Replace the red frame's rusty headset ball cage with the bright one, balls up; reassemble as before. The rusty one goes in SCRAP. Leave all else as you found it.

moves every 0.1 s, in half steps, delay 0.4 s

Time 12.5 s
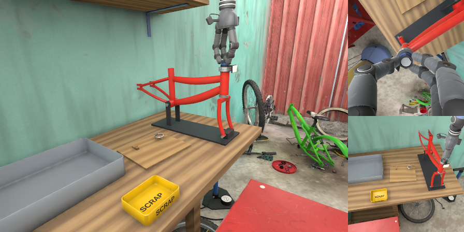C518 R553507457501600499467501594023t500475676i515522677m485520677e636359497

Rt500497499i500505500m500506500
Rt500496499i500506500m500508500
Rt500496500m500507501
Rt500498500
R501498497500508500500i500502501e496518517
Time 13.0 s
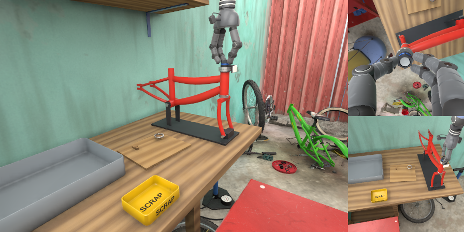C518 R553507458500600500452500588030t500471677i515524677m485522677e637360498

R500498496500542500500e494566561
R502500495500576500500m500501500e493608595
R502500499500592500500e494594577
R502498499500596500500
R501496493502598499500
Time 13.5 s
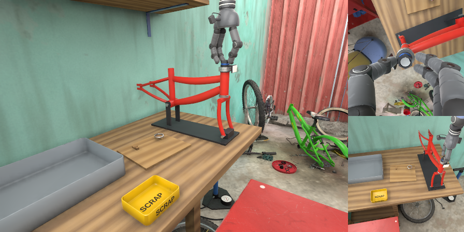C518 R553507458500600500457500590041t500467676i515531678m485530678e637361500

R503496492502598499500e495522513
R500496496501598502500
R501498497501598502500
R502500499500598500500e496524515
R499498498500598500500
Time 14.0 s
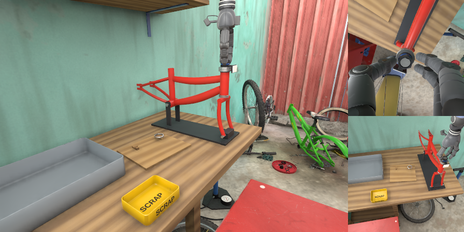C518 R553507458500600500540500592042t500467676i515531678m485531678e636378515

R500496496500598500500
R500498496501596502500e498520510
R501498497503594501500
R503496497500592500500e497516508
R501496497500592500500e500506504
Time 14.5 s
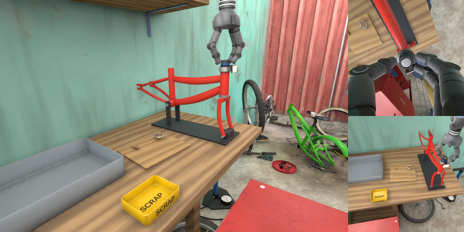C518 R553507458500600499597500524042t500467676i515531678m485531678e635384518

R501498497500594500500e499504503
R501498497500596500500
R501496497500598500500e498520512
R501498497501598502500
R502498495501598502500
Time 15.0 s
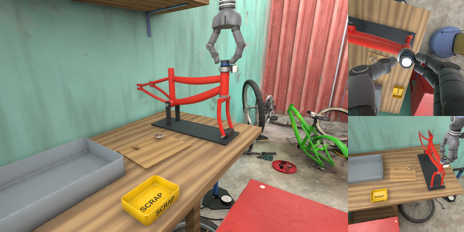C518 R553507458500600500582500442042t500467676i515531678m485531678e635387520

R503498497500598500500e497520508
R501496497500598500500
R500496496500596500500e496518506
R500498496500598500500
R501498497500598500500e497518508
